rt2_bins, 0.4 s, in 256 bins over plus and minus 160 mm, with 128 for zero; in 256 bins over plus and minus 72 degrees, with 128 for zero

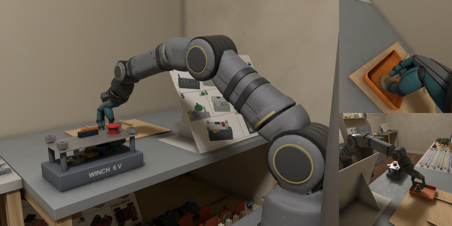R 679 28 38, 0 0 -100, 100 4 0, 17, tips 13 25 104, 21 55 105, 5 55 105. Base. Camera -160 508 290, 73 -65 -20, -67 -75 -1

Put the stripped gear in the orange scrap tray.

0 128 128 132 128 128 128 158 128 122 128 127 134 128 128 134 128 128 128 128
